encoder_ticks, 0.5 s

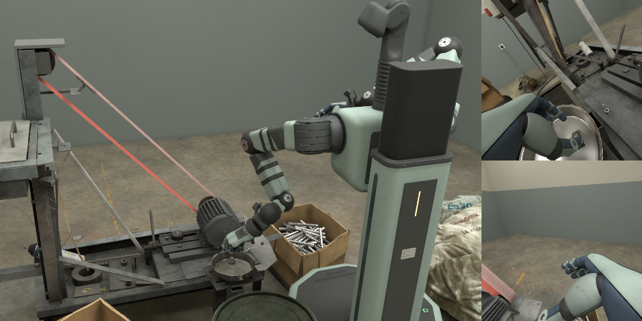R joints 142 33 37 135 9 27 18, 453 -18 494, 7 76 -65, 99 -10 -1, 81, tips 13 -10 103, 18 89 104, 3 90 105, -11 90 102. L joints 73 16 10 123 76 52 144, 228 395 142, 33 4 -94, 7 -100 -1, 20, tips 12 -17 105, 12 -62 106, 6 -37 56, -8 -35 50. Torso joints 420. Camera -1194 868 1130, 87 -30 -40, -32 -95 3
3662,2423,2469,3583,2151,2353,2256,81,13,-10,103,18,89,104,3,90,105,-11,90,102,2878,2231,2163,3443,2914,2644,3684,20,12,-17,105,12,-62,106,6,-37,56,-8,-35,50,420

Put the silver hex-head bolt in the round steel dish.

3661,2424,2468,3583,2150,2354,2254,81,13,-10,103,18,89,104,3,90,105,-11,90,102,2899,2198,2133,3481,2906,2634,3724,22,12,-15,105,12,-62,106,5,-36,62,-8,-34,55,421
